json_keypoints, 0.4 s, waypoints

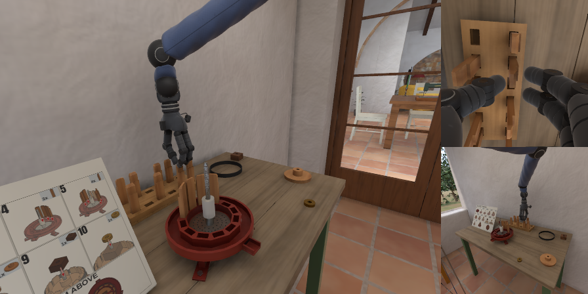R 802 -498 139, -5 2 -100, -92 38 6, 22, tips 0 -23 176, 15 21 178, -15 22 178. Base. Camera 427 132 418, 30 -90 -31, -95 -30 -5
{"arm": {"points": [808.1, -500.8, 259.0, 821.3, -506.2, 138.0, 782.3, -490.0, 140.4], "thumb": [0.0, -23.1, 176.5], "index": [15.2, 21.5, 178.2], "middle": [-15.2, 22.0, 178.2]}, "base": [0.0, 0.0, 0.000]}

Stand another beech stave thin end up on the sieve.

{"arm": {"points": [808.5, -499.9, 237.3, 814.3, -503.2, 116.7, 790.0, -493.0, 118.2], "thumb": [0.0, -14.9, 176.5], "index": [15.2, 13.0, 178.1], "middle": [-15.2, 13.4, 178.1]}, "base": [-0.1, 0.0, 0.000]}
